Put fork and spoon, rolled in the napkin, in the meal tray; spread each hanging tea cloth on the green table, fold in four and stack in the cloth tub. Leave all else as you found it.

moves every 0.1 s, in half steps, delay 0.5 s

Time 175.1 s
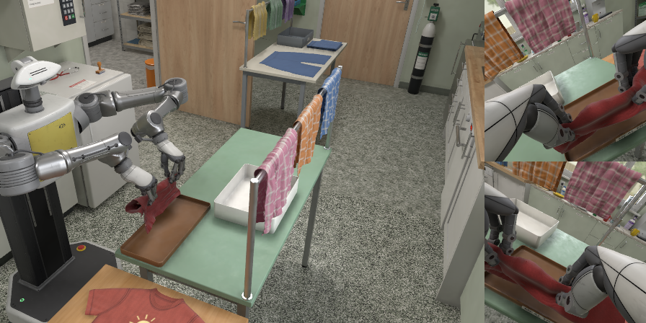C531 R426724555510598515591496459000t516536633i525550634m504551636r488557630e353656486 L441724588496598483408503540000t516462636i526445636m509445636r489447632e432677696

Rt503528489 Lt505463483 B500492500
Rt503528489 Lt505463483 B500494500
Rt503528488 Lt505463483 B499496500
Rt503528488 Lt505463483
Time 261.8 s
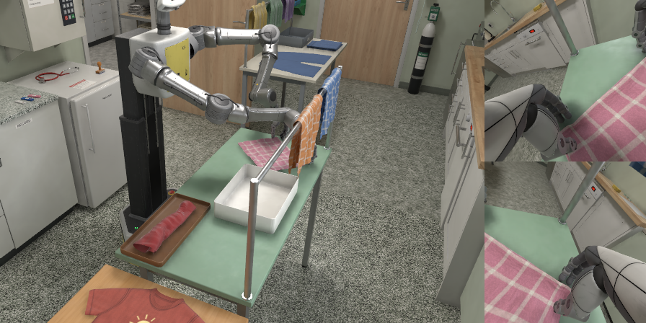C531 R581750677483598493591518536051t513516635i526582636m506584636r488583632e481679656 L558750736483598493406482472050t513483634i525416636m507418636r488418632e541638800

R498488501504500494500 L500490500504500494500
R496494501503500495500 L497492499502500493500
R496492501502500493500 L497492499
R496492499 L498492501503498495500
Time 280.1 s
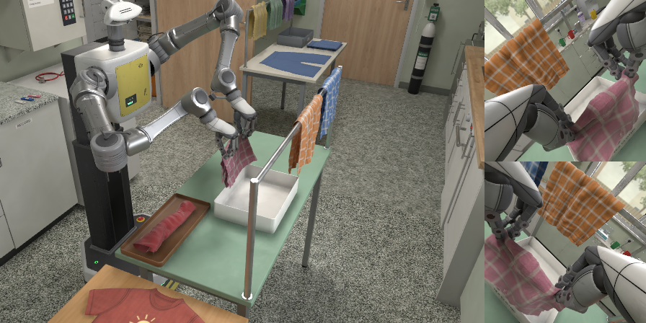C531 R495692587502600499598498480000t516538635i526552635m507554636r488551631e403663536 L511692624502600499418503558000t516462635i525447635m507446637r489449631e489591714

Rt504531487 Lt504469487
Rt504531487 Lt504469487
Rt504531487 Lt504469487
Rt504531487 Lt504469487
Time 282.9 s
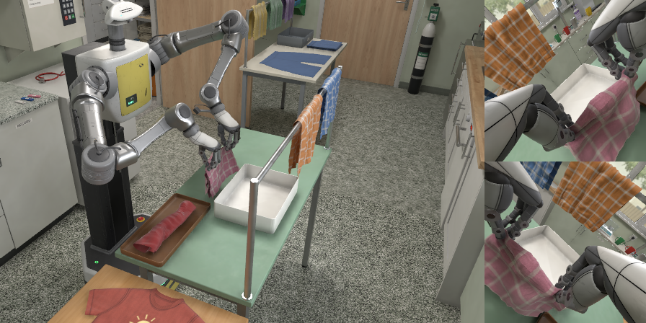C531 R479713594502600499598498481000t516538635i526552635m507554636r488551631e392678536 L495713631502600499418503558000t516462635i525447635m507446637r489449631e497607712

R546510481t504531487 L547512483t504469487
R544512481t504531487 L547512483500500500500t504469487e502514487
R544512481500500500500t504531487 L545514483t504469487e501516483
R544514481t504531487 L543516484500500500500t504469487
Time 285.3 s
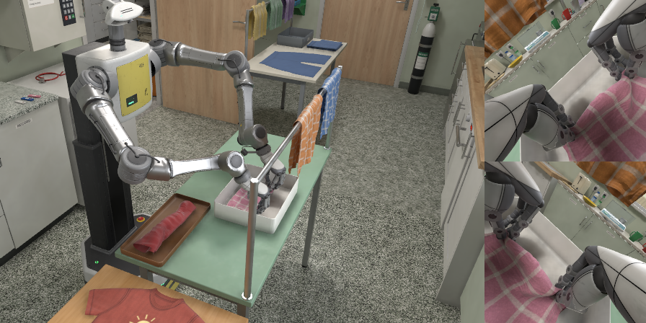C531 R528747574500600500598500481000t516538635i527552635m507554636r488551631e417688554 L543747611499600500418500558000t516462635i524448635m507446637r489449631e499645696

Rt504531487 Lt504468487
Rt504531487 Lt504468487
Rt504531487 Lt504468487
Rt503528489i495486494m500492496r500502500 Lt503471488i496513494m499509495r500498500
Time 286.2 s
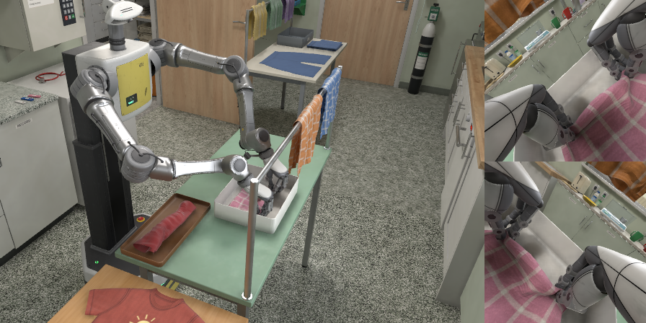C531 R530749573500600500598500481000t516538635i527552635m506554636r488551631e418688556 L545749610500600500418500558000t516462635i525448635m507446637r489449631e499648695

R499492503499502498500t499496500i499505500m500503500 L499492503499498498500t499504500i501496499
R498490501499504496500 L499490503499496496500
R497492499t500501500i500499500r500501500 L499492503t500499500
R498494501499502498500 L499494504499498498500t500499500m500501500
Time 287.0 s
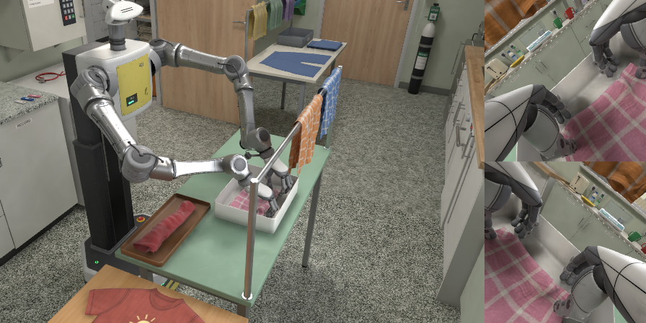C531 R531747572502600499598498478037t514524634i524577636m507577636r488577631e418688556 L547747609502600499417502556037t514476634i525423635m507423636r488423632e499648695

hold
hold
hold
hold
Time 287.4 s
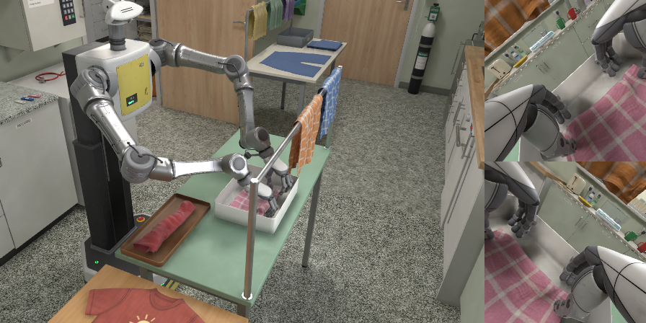C531 R531747572503600499597497477036t514524634i525577635m507577636r488577631e418688556 L547747610503600499416503555036t514476634i525423635m507424635r488423632e499647696

hold
L497498505
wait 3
R496486501499502496500t500498500i500503500m500502500r500503500 L497488503497498499500t500503500i500497500m500497500r500496500
R494474502498502494500t499494500i500506500m500506500r500507500 L497474503496498495500t499506500i500494500m500493500r500493500
R492458501495504491500t499491500i500509500m500509500r500510500 L494458506495496491500t498509500i500490500m500490500r500490500
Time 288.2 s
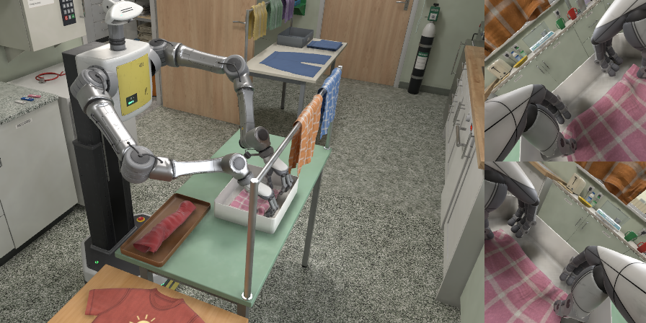C531 R531747572503600499597497477036t514524634i525577635m507577636r488577631e418688556 L547746610503600499416503555036t514476634i525423635m507424635r488423632e499647696

R488446502496506489500t498490500i500509500m500510500r500509500 L491446511494494489500t499509500i500491500m500490500r500491500e509474520
R481434500501510483500 L488436523488490489500m500494500e514470542
R475430502504510480500 L488432533482490489500e516474562
R469438502506510479500 L488440540480490490500
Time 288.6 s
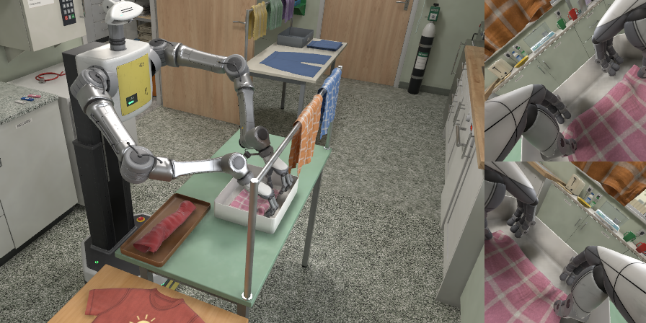C531 R530745572505600498597495477040t514523634i525579635m507579636r488580631e417688555 L547744610505600498416505554041t514478634i525421635m507421635r488420632e500646698

R470452504505508484500i500501500 L486452542483492493500
R475466502505506488500e473500488 L490464535488494495500
R484478501503502491500 L492478526493498498500
R490490501 L494490515496500499500
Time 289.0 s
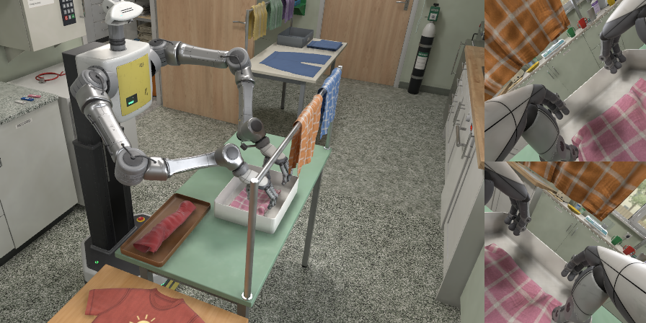C531 R528732572516599498594484471059t512513634i525588635m507589636r488589631e411688550 L545732614513599490414516548058t513486634i525412635m507412636r488411632e503640707

hold
hold
hold
L498498501
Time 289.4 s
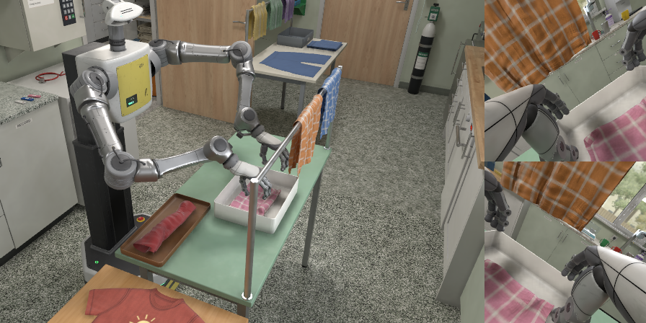C531 R523724572526597500591475466060t512513634i525589635m507589636r488589631e404689547 L543724620518597482413524543059t512486634i525412635m507411636r488411632e504638718

Re505500503 Le501534510
Le504564524
Le502586531
Le497592528
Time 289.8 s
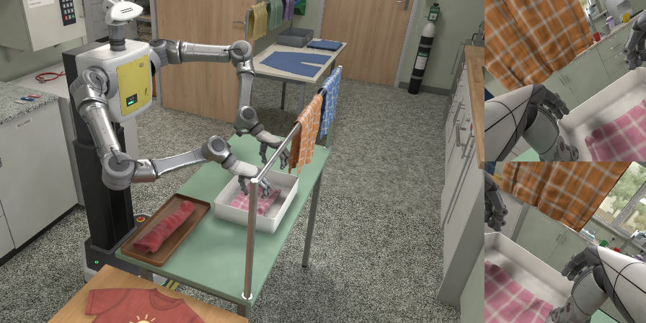C531 R523724572526596500591475467060t512513634i525589635m507589636r488589631e403689547 L543724620518596481413525542059t512486634i525412635m507411636r488411632e505638719

Le492596526
R498496501500502500500 Le487592519
Le482596514
Le477598506
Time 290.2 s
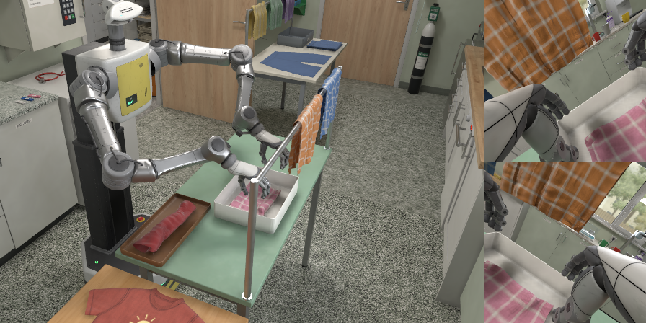C531 R523724572526596500591475467060t512513634i525589635m507589636r488589631e403689547 L543724620518597481413524543059t512486634i525412635m507411636r488411632e505648724

R499498503499498498500 L499500504499500498500e476584504
R497496505499496496500 L501498508498502494500e484552507
R498494507496492493500 L500492513497508490500
R497490511494488487500 L500488521493512485500
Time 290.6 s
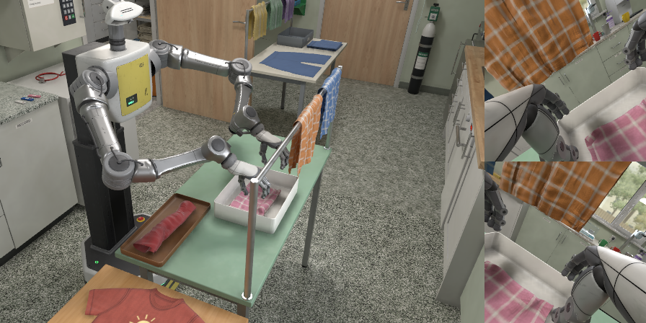C531 R523724572526596500591475466060t512513634i525589635m507589636r488589631e404689547 L543724620518597481413524543059t512486634i525412635m507411636r488411632e503666729

R499488515492484482500 L503486528492516482500
R499486517491480478500 L507486535491520478500
R500484519490478476500 L507484535490522476500
R498484520490476476500 L508484537488522477500
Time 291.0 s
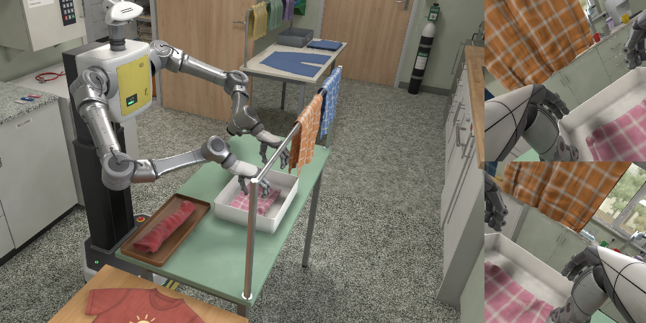C531 R523724572529596499591473469060t512513634i525589635m507589636r488589631e403690546 L544724622520596480415527544059t512486634i525412635m507411636r488411632e499677732

R497484518490476476500 L507484535488524477500
R499484515489476474500 L507486534488524477500
R501486515489478474500 L506486532489524474500
R501486515489478474500 L506486532489524474500
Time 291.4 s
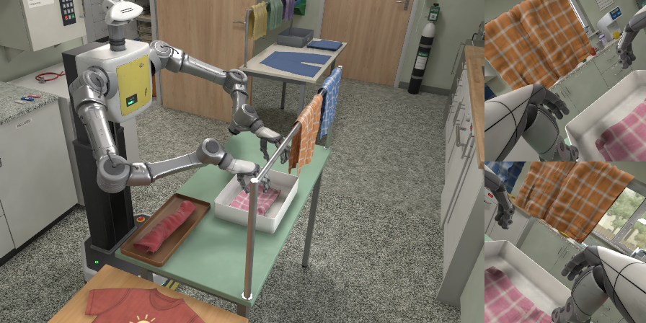C531 R524721575542591498589458483060t512513634i525589635m507589636r488589631e398693546 L546720627531591471426542553059t512486634i525412635m507411636r488411632e498680744

R500486513489476474500 L507486529488524477500
R499486511490476476500 L506486525488524477500
R499486509490476476500 L505488522488524477500
R498486507489476474500 L504488520488524475500
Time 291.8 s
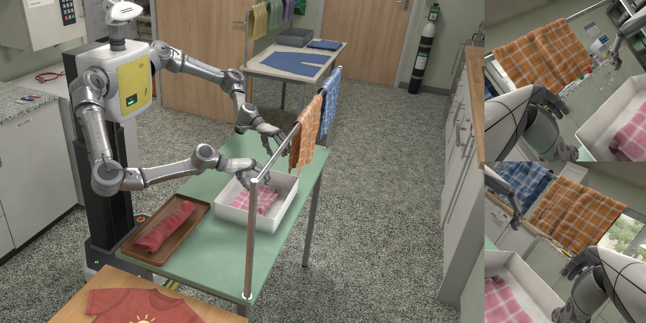C531 R524718579558582500582442501060t512513634i525589635m507589636r488589631e392698547 L548717634540582459444558560059t512487634i525412635m507411636r488411632e493685755

R497488505489478474500 L504490518488524477500
R499486503490478476500 L502490514490522476500
R498486501488478477500 L501490510491520473500
R497486499484484476500 L500490506495516470500
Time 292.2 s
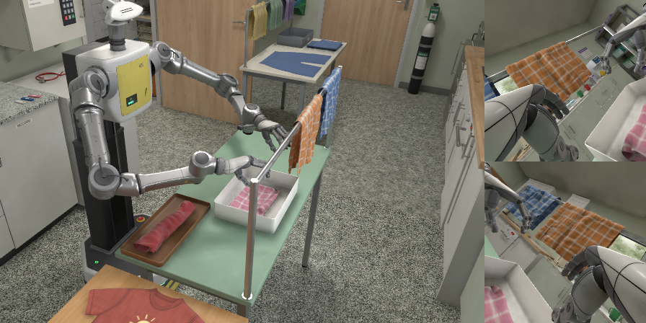C531 R525714581570571504569430519060t512513634i525589635m507589636r488589631e389704550 L549714638546571446466570563059t512487634i525412635m507411636r488411632e485695762

R498488501478490478500 L499490503498512469500e469544456
R499486503474492479500 L498488501502508468500
R499484503472494480500 L499488498504504467500
R500486500472496480500 L499488498503504465500
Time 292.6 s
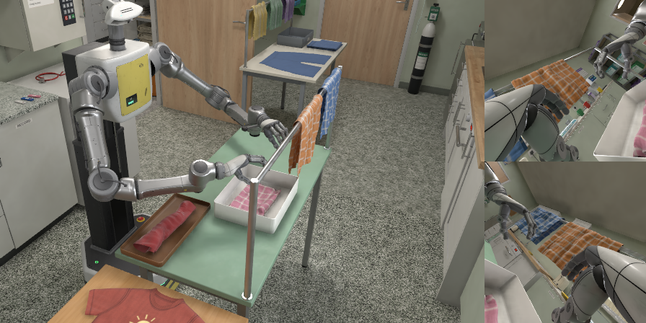C531 R525711582580558511552422535060t512513634i525589635m507589636r488589631e387710554 L550711641548558434490578562059t512487634i525412635m507411636r488411632e474712757

R503486501472496480500 L501488497503504465500
R502486499470496480500 L504488499505504465500
R504486499470496480500 L503488497506504467500
R504488499470496480500 L503488497506504467500
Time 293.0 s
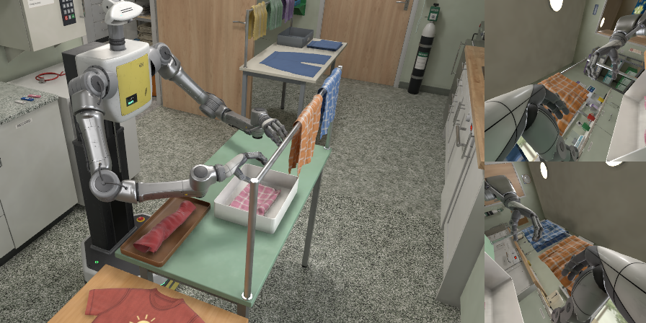C531 R526708582588547508537423552060t512513634i525589635m507589636r488589631e388713558 L551709641555547431512577563059t512487634i525412635m507411636r488411632e468719751

R506488498472496480500 L506490498505504465500
R506486498472496480500 L508490498505504465500
R508486498472496480500 L507490496503504465500
R508486498472496480500 L507492496504504467500
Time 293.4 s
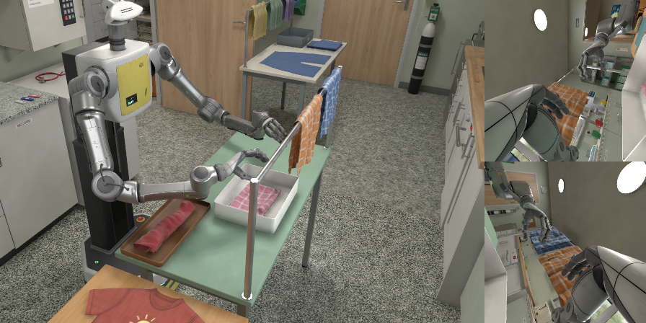C531 R527705582594535502524431568060t512513634i525589635m507589636r488589631e389715560 L552707640563535431532569565059t512487634i525412635m507411636r488411632e467721746

R507486496470496480500 L510492497506504467500
R510488497470496480500 L510490497506504467500
R510486497473496481500 L511490496505504465500
R510488497473496481500 L511492496505504465500
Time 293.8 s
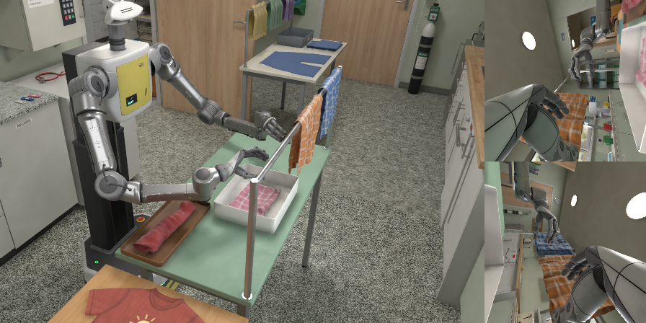C531 R528703581598521499513443581060t512513634i525589635m507589636r488589631e392716563 L554704639568521430550557565059t512487634i525412635m507411636r488411632e467722741

R509488495473496481500 L511492496506504467500
R509488495475496483500 L510494497505504471500
R507490496479498486500 L508496498503502476500
R506492498484498490500 L506494498503502482500
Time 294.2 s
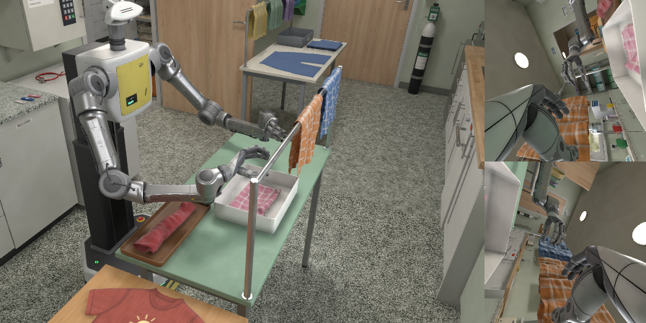C531 R531700580600506499503460592060t512513634i525589635m507589636r488589631e396715564 L556702638570506428564540566059t512487634i525412635m507411636r488411632e469721738

R502494499491498492500 L502494499503500489500
hold
hold
R502496499 L502498499
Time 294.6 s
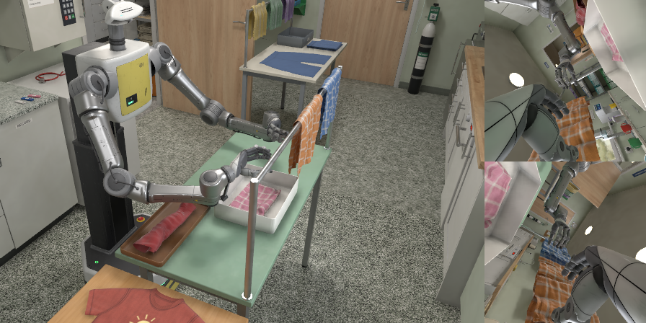C531 R533697579600494502497477597060t512513634i525589635m507589636r488589631e400713564 L559701637568494427572523565059t512487634i525412635m507411636r488411632e472719734

R508496498 L507500496
R514494498 L512498492
R520494496 L518498490
R525494494 L523498488
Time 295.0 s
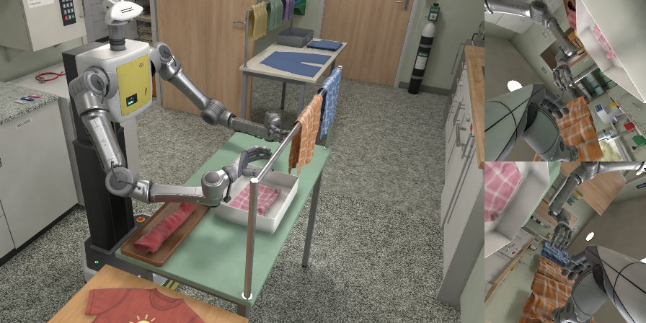C531 R534697579600491503495481598060t512513634i525589635m507589636r488589631e401713564 L559700637567491427574518565059t512487634i525412635m507411636r488411632e472718734

R529494491498502501500 L527500487500500500500
R529494491 L529498486
R529496491 L529498486
R529496493 L527496485
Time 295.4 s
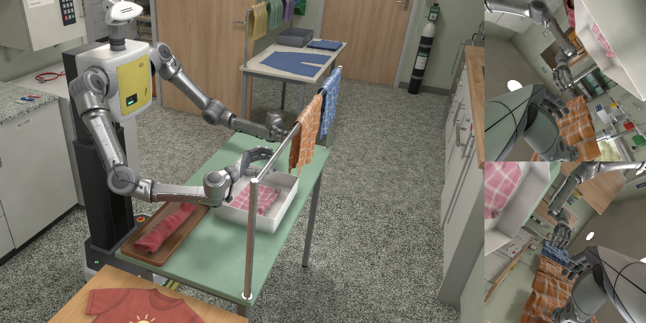C531 R537696578600491503495481598060t512513634i525589635m507589636r488589631e404711565 L562701636567491426574519565059t512487634i525412635m507411636r488411632e474716732

R531496492 L527496485
R530498490 L527498485
R529498493500500500500 L524498484500500500500
R524498503500496500500 L515496480500504500500
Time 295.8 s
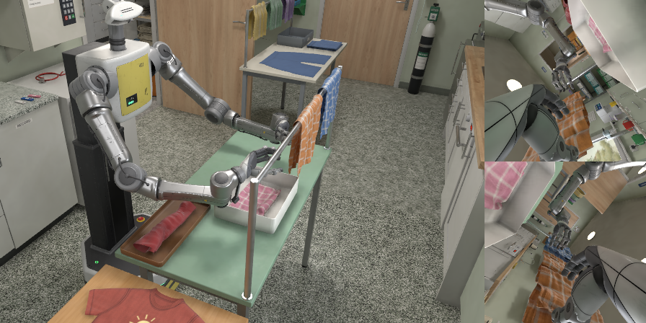C531 R543696576600491502496481598060t512513634i525589635m507589636r488589631e410708566 L568701633567491426574519565059t512487634i525412635m507411636r488411632e479712726

R517496513500490500500 L504494480499508498500
R509494522499488498500 L491494478499512498500
R505494528499486496500 L482494476499514498500
R501494529499488496500 L480494477499514498500
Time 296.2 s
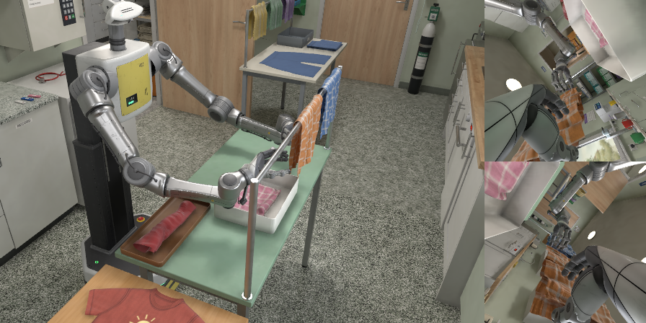C531 R550696574600491503496481598060t512513634i525589635m507589636r488589631e418703569 L574701629567491426574519565059t512487634i525412635m507411636r488411632e483706719

R500494525497488499500 L482496483499512498500
R498496520498492501500 L484496488499508498500
R499496515500494500500 L487494494499506498500
L491496497
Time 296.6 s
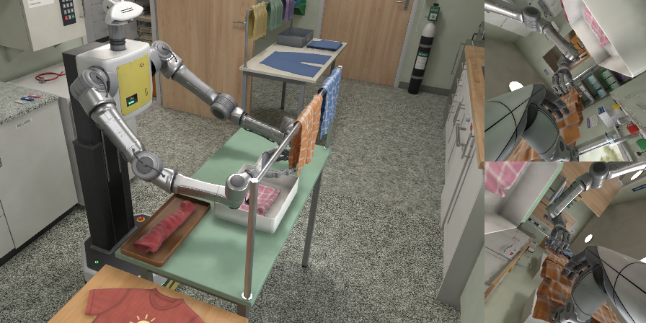C531 R553695578599489511487482598060t512513634i525589635m507589636r488589631e424699571 L574700624561489421579518558059t512487634i525412635m507411636r488411632e486700713

hold
hold
hold
hold
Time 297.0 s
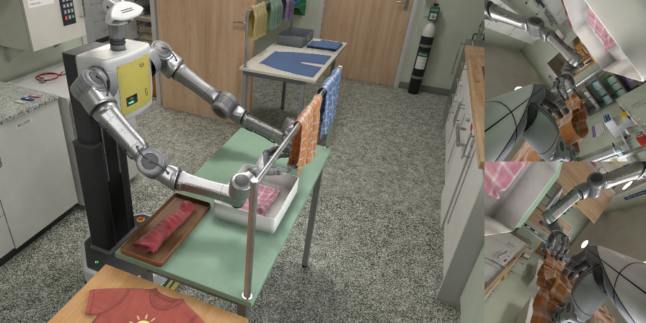C531 R553695582598489517481483597060t512513634i525589635m507589636r488589631e427697573 L571700621555488417583518553059t512487634i525412635m507411636r488411632e487697710

hold
R495496504 L492496502
R493496504
hold
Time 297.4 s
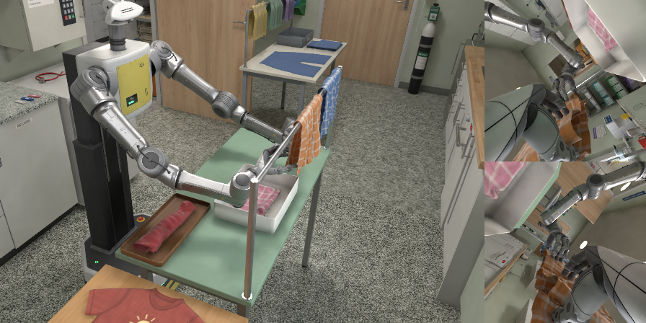C531 R553695582598489517481482597060t512513634i525589635m507589636r488589631e428696573 L571700621555488417583518552059t512487634i525412635m507411636r488411632e488696709

hold
hold
hold
hold
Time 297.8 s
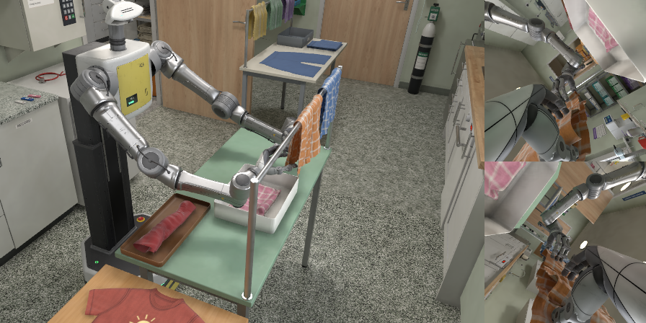C531 R553695582598489517481482597060t512513634i525589635m507589636r488589631e427697573 L570700621555488417583518552059t512487634i525412635m507411636r488411632e487697710

hold
hold
hold
Rm500499500 Lt500498500m500501500
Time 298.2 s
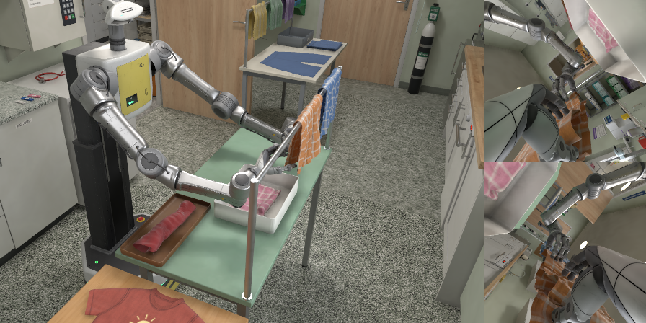C531 R553695582598489517481482597060t512513634i525589635m507589636r488589631e427697573 L570700621555488417583518552059t512487634i525412635m507411636r488411632e487697710

Rt501503500i500496500m500496500r500496500 Lt501494500i500504500m500504500r500504500
Rt501504500i500495500m500495500r500495500 L494496502t501494500i500505500m500505500r500505500
Rt501504500i500495500m500494500r500495500 Lt501495500i500505500m500505500r500505500
Rt501504500i500495500m500494500r500495500 Lt501496500i500505500m500505500r500505500
Rt501504500i500495500m500494500r500495500 Lt501496500i500505500m500505500r500506500
Rt501504500i500495500m500494500r500495500 Li500505500m500505500r500506500
Rt501505500i500495500m500494500r500495500 Lt501496500i500505500m500505500r500506500
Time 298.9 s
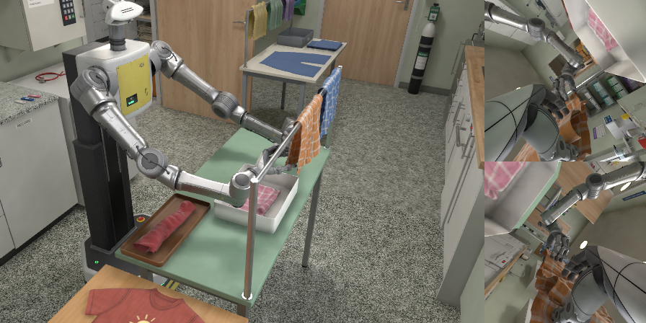C531 R553695583598489517481482597055t513515634i525586635m507586636r488586631e427697573 L570700621555488417583518552051t513482634i525415635m507415636r488414632e487697710

Rt501505500i500495500m500494500r500495500 Lt501496500i500505500m500505500r500506500
Rt501505500i500495500m500494500r500495500 Li500505500m500505500r500506500
Rt501505500i500495500m500494500r500495500 Lt501496500i500505500m500506500r500506500
Rt501505500i500495500m500494500r500495500 Lt501496500i500505500m500506500r500506500
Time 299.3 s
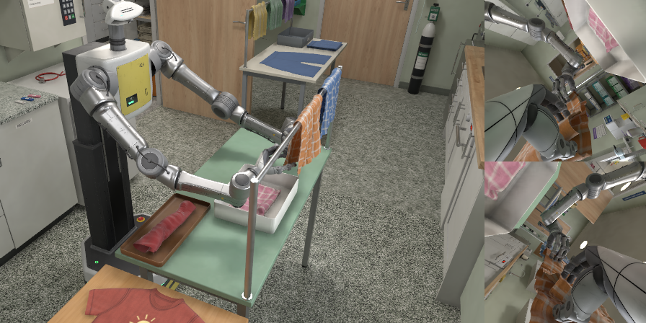C531 R553695583598489517481482597044t513519634i525580635m507579636r488580631e427697573 L570700621555488417583518552041t514478634i525421635m507421636r488421632e487697710

Rt501505500i500495500m500494500r500495500 Lt501496500i500505500m500506500r500506500
Rt501505500i500495500m500494500r500495500 Lt501496500i500505500m500506500r500506500
Rt501505500i500495500m500494500r500495500 Lt501496500i500505500m500506500r500506500
Rt501505500i500495500m500494500r500495500 Lt501496500i500505500m500506500r500506499
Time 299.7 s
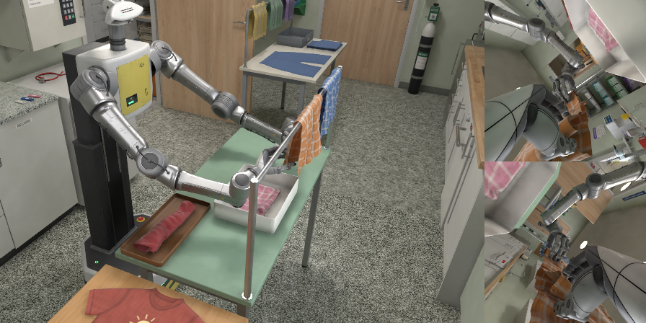C531 R553695583598489517481482597031t514525634i525574635m507571636r488574631e427697573 L570700621555488417583518552031t515474634i525427635m507427636r489428632e487697710

Rt501505500i500495500m500494500r500495500 Lt501496500i500505500m500506500r500506499
Rt501505500i500495500m500494499r500495500 Lt501496500i500505500m500506500r500506500
Rt501505500i500495500m500494499r500495500 Lt501496500i500505500m500506500
Rt501505500i500494500m500494500r500495500 Lt501496500i500506500m500506499r500505500
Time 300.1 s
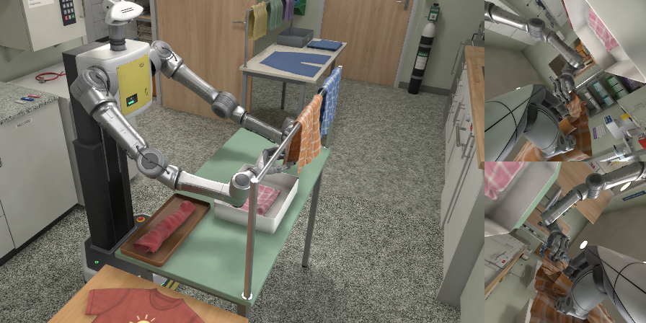C531 R553695583598489517481482597019t515531634i525568635m506564636r488568631e427697573 L570700621555488417583518552019t515469634i525433635m507434636r489435632e487697710

Rt501505500i500494500m500495500r500495500 Lt501496500i500506500m500506499r500506500
Rt501505500i500494500m500496500r500495500 Lt501496501i499506500m500506500
Rt501505500i500494499r500495500 Lt501495500i499506499
Rt501507499i500493498r500495500 Lt501494500i499505499
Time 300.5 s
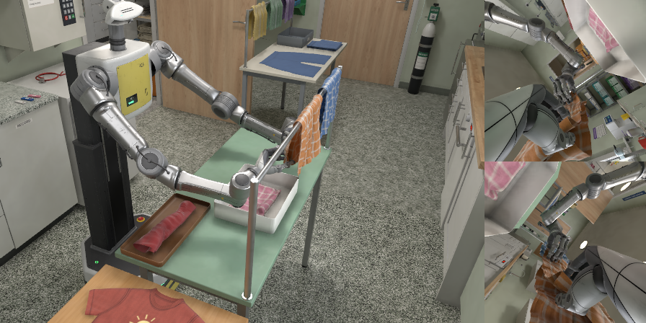C531 R553695583598489517481482597006t516537634i525562636m507557635r488561631e427697573 L570700621555488417583518552008t516464634i525439636m507442636r489442632e487697710

Rt501504499i499496499r500496500 Lt501492500i500504499
Rt502516495i498491497m499494497 Lt501490497i499505498m499504497r500501500
Rt503526489i496486494m499491495 Lt503478492i497511495m499508495
Rt504533485i495482492m499489494 Lt504468486i495518492m499511494
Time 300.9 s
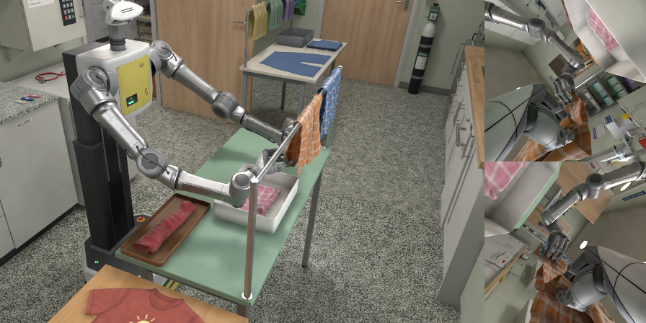C531 R553695583598489517481482597000t517539635i525556636m507553636r488555632e427697573 L570700621555488417583518552000t516461635i525445636m507447637r489448632e487697710

Rt504533485 Lt504467485i495518492m499511494
Rt504533486 Lt504468486
Rt504532486 Lt504468486
R494496502t504532486 L494496502t504469486
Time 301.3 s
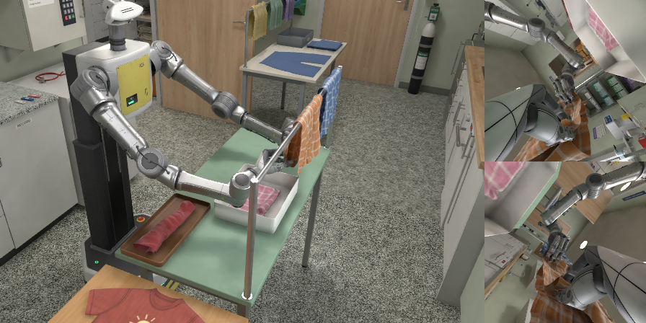C531 R553695583598489517481482597000t517540635i526554636m506553636r488552632e427697573 L570700621555488417583518552000t517460636i525446636m507447636r489449632e487697710

Rt504532486 L493496504t504469486
R494498500t504532486 Lt504469486
R494498502t504532486 Lt504469486
R494498502t504532486 L494496502t504469486
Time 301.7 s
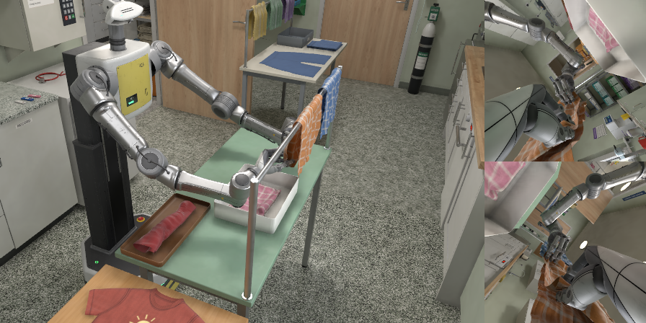C531 R553695583598489517481482597000t517540635i525555636m508553636r488551632e427697573 L570700621555488417583518552000t517458635i526447635m506448636r489449632e487697710

R494496502t504532486 L492496502t504469486
Rt504532486 Lt504469486
R494496502t504532486 Lt504469486
R494498502t504532486 L495496504t504469486
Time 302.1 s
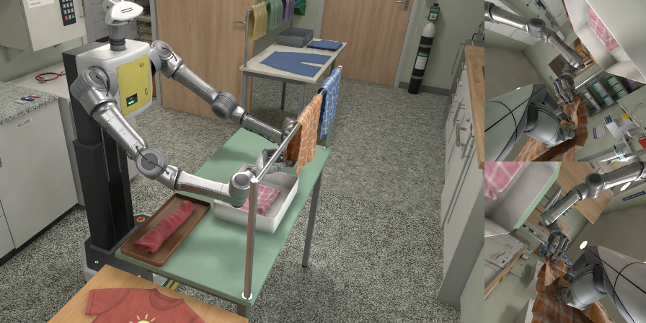C531 R553695583598489517481482597000t517540635i525555636m508553636r488551632e426697572 L570700621555488417583518553000t517458635i526447635m506448636r489449632e487698711

R494498502t504532486 L493496504t504469486
R494498502t504532486 Lt504469486
R494496502t504532486 L495498504t504469486
R494496500t504532486 L495498504t504469486
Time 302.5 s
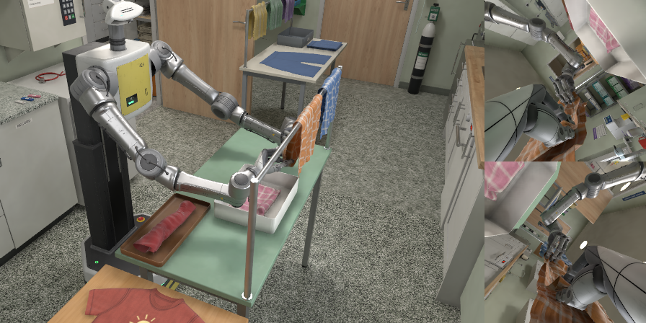C531 R552694583598489517481482597000t517540635i525555636m508553636r488551632e426698572 L570700621555488417583518553000t517458635i526447635m506448636r489449632e487699711

Rt504532486 Lt504469486
R494498502t504532486 Lt504469486
Rt504532486 Lt504469486
Rt504532486 Lt504469486
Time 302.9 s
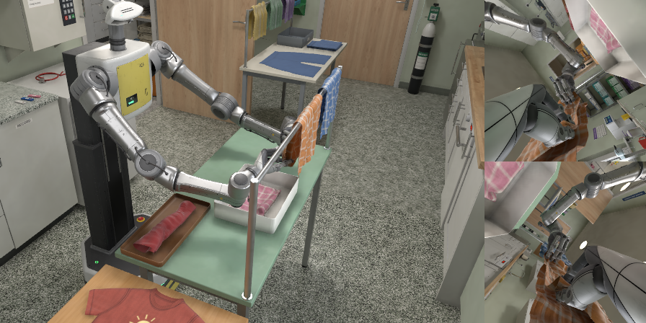C531 R552695583598489517481482597000t517540635i525555636m508553636r488551632e425698572 L569700621555488417583518552000t517458635i526447635m506448636r489449632e486699712

R496496501t504532486 Lt504469486
Rt504532486 Lt504469486
Rt504532486 Lt504469486
Rt504532486 Lt504469486
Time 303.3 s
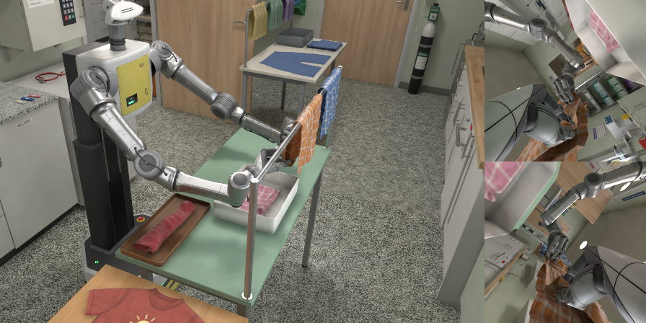C531 R551695583598489517481482597000t517540635i525555636m508553636r488551632e425699571 L569700622555488417583518552000t517458635i526447635m506448636r489449632e486699712

Rt504532486 L495496504t504469486
R492496502503498501500t504532486 L491496505499500504500t504469486
R489496504508498504500t504532486 L487494506499502509500t504469486
R484494507513498506500t504532486 L484490507498502513500t504469486
R478492509516498510500t504532486 L478486511495502518500t504469486
R474490511521496514500t504532486 L473486515495504525500t504469486
R471488509524496515500t504532486 L471482516494506527500t504469486
R470486510526496515500t504532486 L471480516492504528500t504469486
